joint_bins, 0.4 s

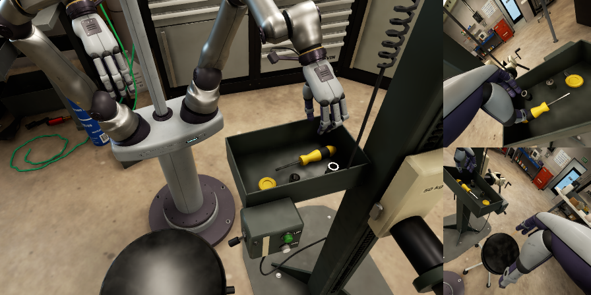R joints -65 -3 96 -39 82 53, 309 -89 1255, 0 0 -100, 99 16 0, 106, tips 16 -12 136, 28 115 137, 5 116 138, -18 116 134. L joints -6 11 88 -31 42 15, 554 347 1132, 10 2 -100, -99 -3 -10, 39, tips 17 -24 136, 25 -79 138, 6 -80 138, -14 -80 134. Camera 1006 -36 1681, -64 18 -75, 35 93 -8

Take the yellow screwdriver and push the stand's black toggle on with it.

128 128 128 128 128 128 255 128 128 128 128 128 128 128 128 128 128 128 128 137 136 127 130 115 123 97 128 128 128 128 128 128 128 128 128 128 128 128
